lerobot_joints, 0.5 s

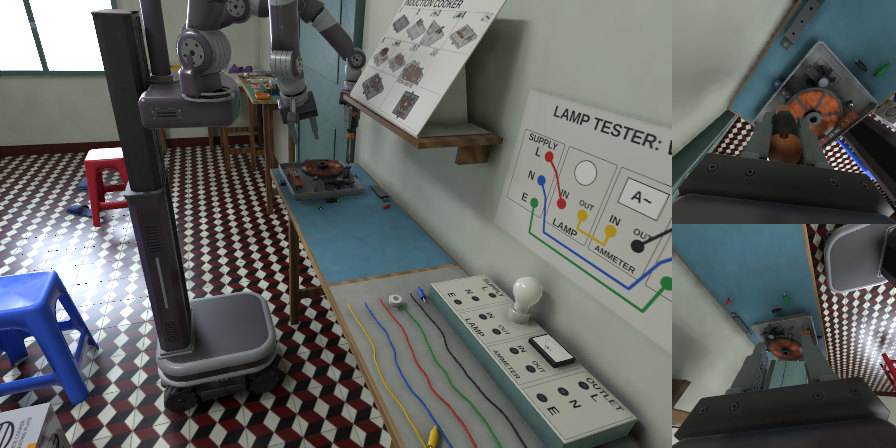R joints 31 13 26 138 96 26 152, 311 -227 269, 30 33 -90, -95 18 -25, 48. L joints -15 54 15 64 0 47 135, 553 54 217, -1 0 -100, -87 -49 0, 33. Torso joints 881. Base. Camera 40 -1300 603, 29 82 -49, 95 -31 5
{"right_j1.pos": 31.0, "right_j2.pos": 13.2, "right_j3.pos": 26.4, "right_j4.pos": 137.5, "right_j5.pos": 95.9, "right_j6.pos": 25.8, "right_j7.pos": 151.7, "right_grip.pos": 51, "left_j1.pos": -15.3, "left_j2.pos": 53.9, "left_j3.pos": 15.5, "left_j4.pos": 63.7, "left_j5.pos": -0.2, "left_j6.pos": 47.2, "left_j7.pos": 134.6, "left_grip.pos": 35, "t1.pos": 880.6, "forward.pos": 0.0, "left.pos": 0.0, "turn_left.pos": 0.0}

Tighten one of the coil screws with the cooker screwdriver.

{"right_j1.pos": 31.0, "right_j2.pos": 13.2, "right_j3.pos": 26.4, "right_j4.pos": 137.5, "right_j5.pos": 95.9, "right_j6.pos": 25.8, "right_j7.pos": 151.8, "right_grip.pos": 51, "left_j1.pos": -15.4, "left_j2.pos": 55.2, "left_j3.pos": 15.7, "left_j4.pos": 62.8, "left_j5.pos": -0.4, "left_j6.pos": 46.8, "left_j7.pos": 115.1, "left_grip.pos": 24, "t1.pos": 880.6, "forward.pos": 0.0, "left.pos": -0.1, "turn_left.pos": 0.0}
